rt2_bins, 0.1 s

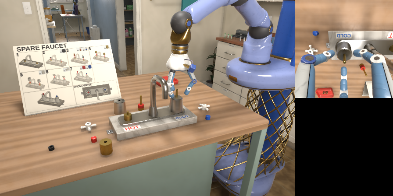R 642 189 960, 1 0 -100, 86 -51 1, 55, tips 0 -35 146, 31 18 146, -31 18 147. Base. Camera 1046 881 1290, -34 -84 -41, -93 38 -1

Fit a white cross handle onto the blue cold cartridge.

0 127 128 138 128 129 126 146 128 128 128 128 128 128 128 128 128 128 128 128
